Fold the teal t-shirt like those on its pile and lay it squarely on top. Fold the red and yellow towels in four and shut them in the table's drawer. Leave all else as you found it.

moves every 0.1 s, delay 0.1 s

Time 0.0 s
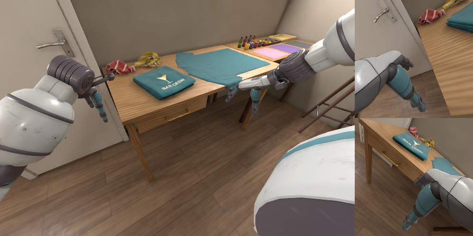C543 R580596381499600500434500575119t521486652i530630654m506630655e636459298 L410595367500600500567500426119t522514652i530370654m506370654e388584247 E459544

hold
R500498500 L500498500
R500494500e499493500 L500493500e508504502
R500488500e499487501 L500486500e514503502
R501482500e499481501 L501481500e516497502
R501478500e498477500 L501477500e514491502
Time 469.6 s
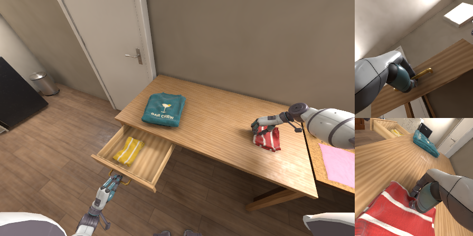C548 R639677381500600501409500540010t521540653i530572655m506570655e659577274 L413705313539526588490597477000t521451652i528439653m507442651e412644183 E500549

Ri500494500m500494500
Ri500499499m500494499
Rt501507499i500494498m500498498
Rt502519495i500487495m501495497
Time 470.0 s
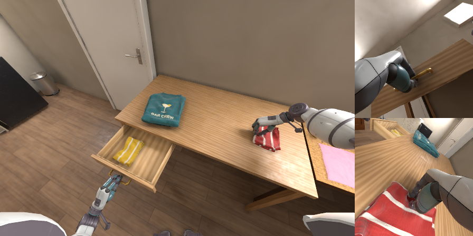C548 R639677381500600501409500540006t521540653i530569655m506563655e659577274 L413705313539526588490597477000t521451652i528439653m507442651e412644183 E500549

Rt503528490i499480492m501493495
Rt504529488i499481491m501492495
Rt504528489m500491495
R501504499
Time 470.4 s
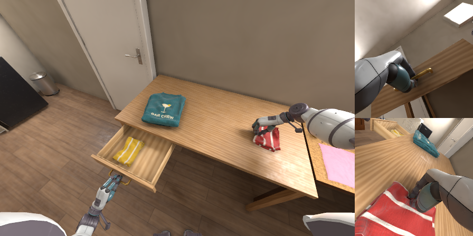C548 R639677381500600500409500540000t521545652i530565654m506563654e659577274 L413705313539526588490597477000t521451652i528439653m507442651e412644183 E500549

Ri498482492
hold
R501502499
R503496498t504527489
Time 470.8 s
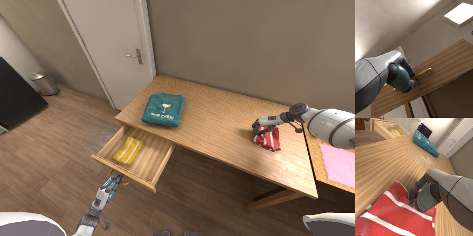C548 R639677381500600500409500540000t520546652i532563654m504563654e659577274 L413705313539526588490597477000t521451652i528439653m507442651e412644183 E500549

R505490498
R507484497m502490495
R507480496i496483492
R508477496
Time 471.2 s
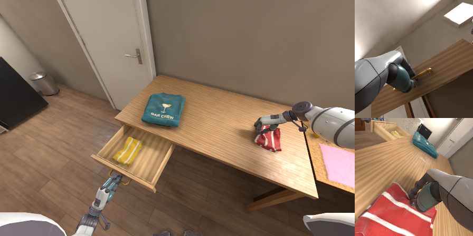C548 R641672380500600501409500540000t520546652i532563654m505563654e660575272 L413705313539526588490597477000t521451652i528439653m507442651e412644182 E500549

R508475496i499481492m502490496
R509473495e508482493
R510471495t506528489e508482492
R509471495t506529489
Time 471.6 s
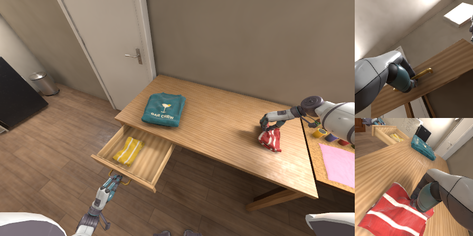C548 R644662378500600501409500540000t519545652i525565654m506562654e664569268 L413705313539526588490597477000t521451652i528439653m507442651e412644182 E500549

R507472494i503480491m500490495
R504472494
R501473493i500480491
R497475492t505529489i494484493
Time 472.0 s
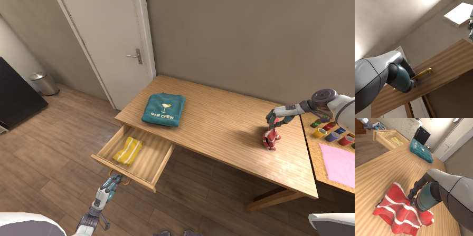C548 R647650376500600501409500540000t520547652i535560653m504562654e667563264 L413705313539526588490597477000t521451652i528439653m507442651e412644182 E500549

R495477492
R493479491i495484492m503489495
R492482491t505530488i494483492
R491485491
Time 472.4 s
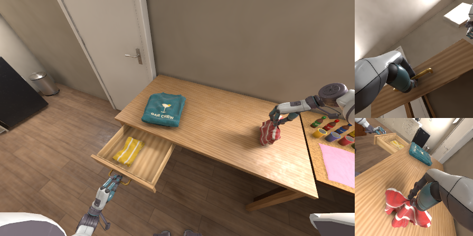C548 R644640372500600501409500540000t520547653i534560654m505562655e669558259 L413705313539526588490597477000t521451652i528439653m507442651e412644182 E500549

R493489493
R496495496
R499499499
hold
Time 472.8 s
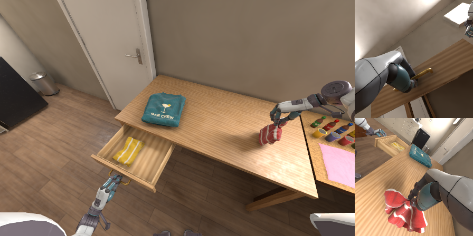C548 R642637370500600501409500540000t520547653i534560654m506562655e670556256 L413705313539526588490597477000t521451652i528439653m507442651e412644183 E500549

hold
hold
hold
hold
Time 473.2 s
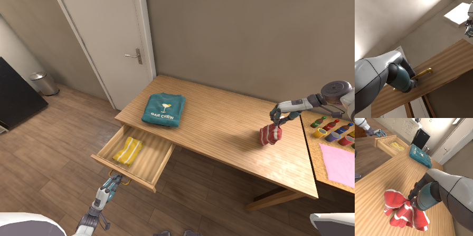C548 R642637370500600500409500540000t520547653i534560654m506562655e670556256 L413705313539526588490597477000t521451652i528439653m507442651e412644182 E500549

hold
hold
hold
hold
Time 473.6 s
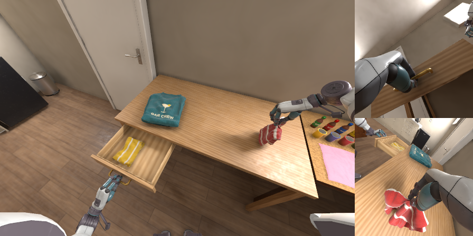C548 R642637370500600500409500540000t520547653i534560654m506562655e670556256 L413705313539526588490597477000t521451652i528439653m507442651e412644182 E500549

hold
hold
hold
hold
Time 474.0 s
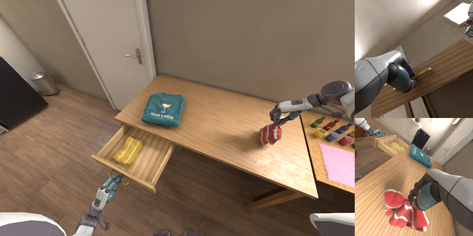C548 R642637370500600500409500540000t520547653i534560654m506562655e670556256 L413705313539526588490597477000t521451652i528439653m507442651e412644182 E500549

hold
hold
hold
hold
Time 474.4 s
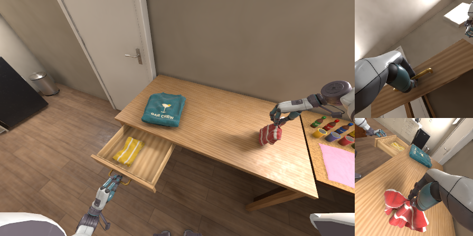C548 R642637370500600500409500540000t520547653i534560654m506562655e670556256 L413705313539526588490597477000t521451652i528439653m507442651e412644182 E500549

hold
hold
hold
hold
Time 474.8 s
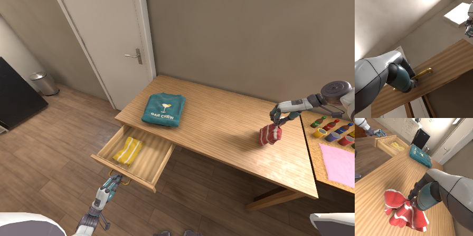C548 R642637370500600500409500540000t520547653i534560654m506562655e670556256 L413705313539526588490597477000t521451652i528439653m507442651e412644182 E500549

hold
hold
R499499499
R493498496
R487497492499500499500
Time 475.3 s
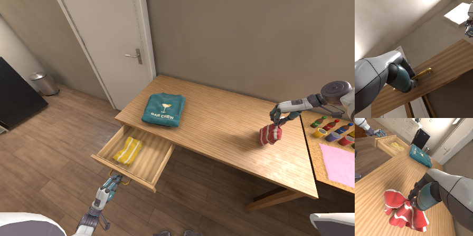C548 R642637370500600500409500540000t520547653i534560654m506562655e670556256 L413705313539526588490597477000t521451652i528439653m507442651e412644182 E500549

R482497489
R479497488
R478497488500500499500
R477496488
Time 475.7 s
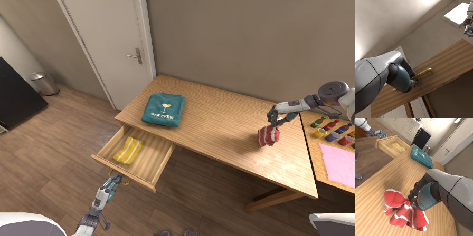C548 R636636367501600500409501540000t520547653i534560654m506562655e671554253 L413705313539526588490597477000t521451652i528439653m507442651e412644182 E500549

R476496487499500499500
R474497486499500499500
R473497486499500499500
R472497485499500499500
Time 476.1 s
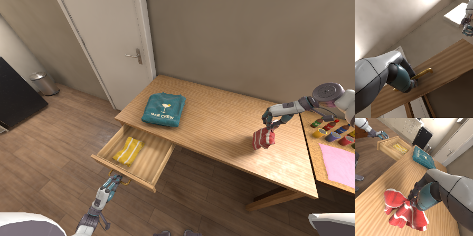C548 R625634361503600499409504541000t520547653i534560654m506562655e672552250 L413705313539526588490597477000t521451652i528439653m507442651e412644182 E500549

R470497485499500499500
R469498485500500499500
R467498485500500499500
R466498484499500498500
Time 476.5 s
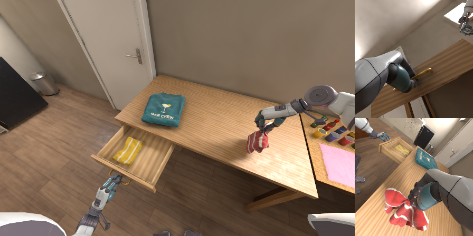C548 R614634356505600498409506541000t520547653i534560654m506562655e672551248 L413705313539526588490597477000t521451652i528439653m507442651e412644182 E500549

R465498483e499499503
R464498484499500499500e499499504
R463498485499500499500e499501506
R461500484499500498500
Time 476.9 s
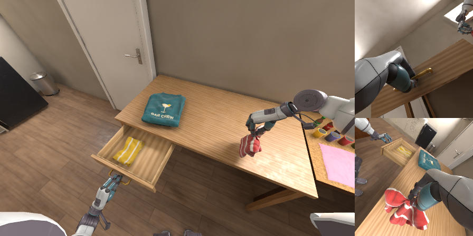C548 R599633349508600497409509541000t520547653i534560654m506562655e672551249 L413705313539526588490597477000t521451652i528439653m507442651e412644183 E500549

R461500483499500498500
R460498484
R459499484499499499500
R458499484499499498500
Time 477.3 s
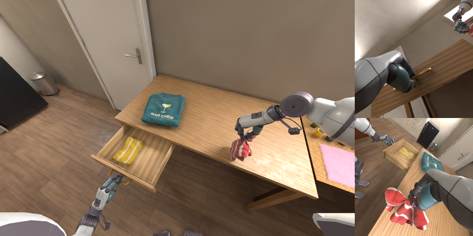C548 R585633343511599495409512541000t520547653i534560654m506562655e671553252 L413705313539526588490597476000t521451652i528439653m507442651e412644182 E500549

R457500484499500497500
R456500483499500497500
R453502482499500498500
R452503482498500498500e485519533
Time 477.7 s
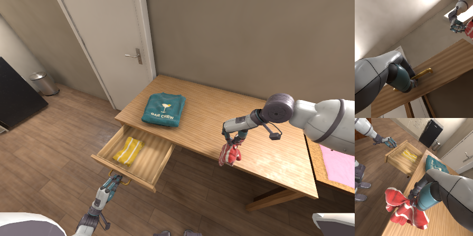C548 R565633335515599494410516540000t520547653i534560654m506562655e668559261 L413705313539526588490597477000t521451652i528439653m507442651e412644182 E500549

R451504482498500497500e482521537
R451504483499500497500e478523538
R452506483499500497500
R454507485499500497500
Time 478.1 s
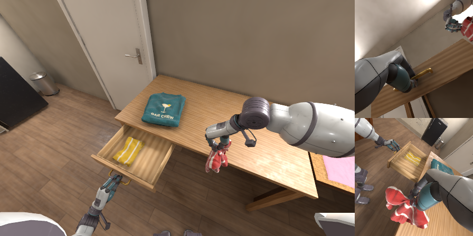C548 R546635328519598492411520540000t520547653i534560654m506562655e661568276 L413705313539526588490597477000t521451652i528439653m507442651e412644183 E500549

R455508487499500498500
R458508491499500498500
R462509495499500497500
R465511498499500497500
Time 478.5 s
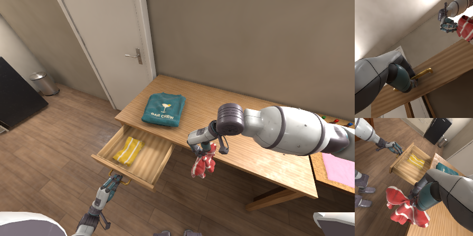C548 R527638323522597490411524540000t520547653i534560654m506562655e648580291 L413705313539526588490597477000t521451652i528439653m507442651e412644183 E500549

R469517501498500497500e467518529
R473523502498499496500
R476531503499499496500
R477537502499500497500
